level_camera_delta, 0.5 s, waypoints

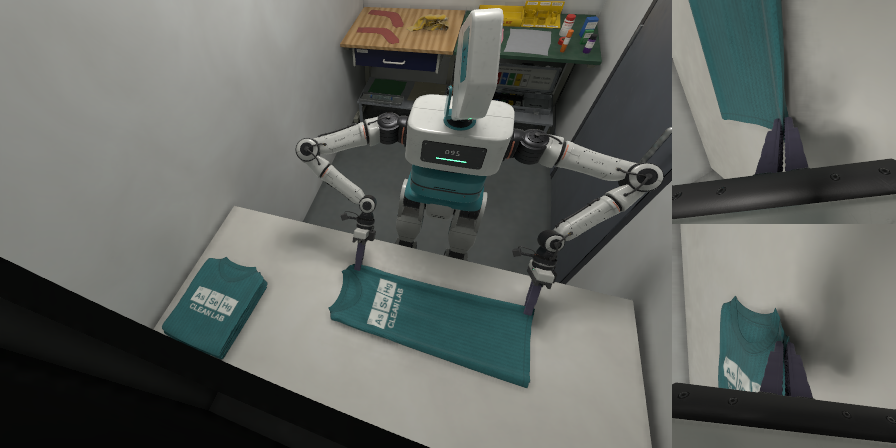R -45 1187 637, -21 77 -60, 26 64 72, 4. L 536 1188 431, -21 77 -60, 26 64 73, 4. Base. Camera 1218, -9 81 58, 99 11 0

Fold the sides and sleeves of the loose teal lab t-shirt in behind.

R501502502504500500497 L500502503503500499497
